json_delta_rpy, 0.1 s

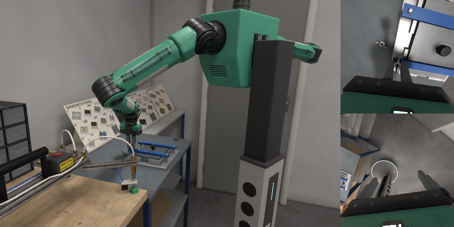R 285 -488 462, 0 0 -100, -35 -94 0, 110. L 452 324 76, 0 1 -100, -85 -53 0, 17. Base. Camera -576 971 550, 72 -65 -24, -66 -75 2

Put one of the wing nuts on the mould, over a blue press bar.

{"left": {"position": {"x": -0.4, "y": 0.1, "z": 0.0}, "grip": 0.36}}
